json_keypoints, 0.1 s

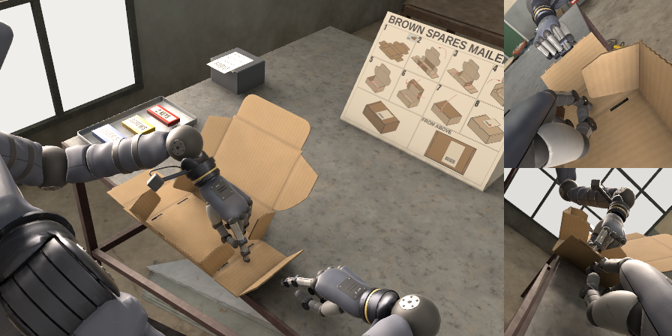R 475 -282 731, -1 47 -88, 0 88 47, 0, tips 32 78 94, 29 110 122, 5 40 64, -10 38 58, -22 38 54. L 480 -60 731, 4 -13 -99, -8 99 -14, 0, tips 32 -78 95, 30 -103 123, 6 -40 64, -10 -37 59, -22 -38 54. Base. Camera -80 -682 1565, 56 56 -61, 72 -70 1
{"right": {"points": [475.8, -338.2, 836.6, 475.2, -290.8, 725.9, 475.1, -273.1, 735.3], "thumb": [32.5, 78.2, 94.1], "index": [28.7, 110.0, 121.7], "middle": [5.3, 39.8, 64.2], "ring": [-10.3, 37.5, 58.5], "little": [-21.8, 37.8, 54.2]}, "left": {"points": [474.7, -44.2, 850.0, 479.2, -50.1, 729.8, 480.8, -69.9, 732.5], "thumb": [32.2, -77.7, 94.7], "index": [29.9, -103.2, 123.4], "middle": [5.7, -40.0, 64.3], "ring": [-9.6, -37.3, 58.7], "little": [-21.9, -37.9, 54.0]}, "base": [0.0, 0.0, 0.000]}

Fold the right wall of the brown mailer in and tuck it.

{"right": {"points": [475.7, -337.6, 836.8, 475.1, -290.3, 726.0, 475.0, -272.6, 735.4], "thumb": [32.5, 77.6, 94.4], "index": [28.6, 110.0, 121.7], "middle": [5.3, 38.9, 64.7], "ring": [-10.4, 37.5, 58.5], "little": [-21.4, 37.9, 54.1]}, "left": {"points": [473.3, -36.0, 865.0, 479.0, -39.9, 744.8, 480.8, -59.7, 747.1], "index": [28.9, -105.2, 123.4], "middle": [5.7, -40.0, 64.2], "ring": [-9.5, -37.3, 59.1], "little": [-21.7, -38.0, 54.0]}}
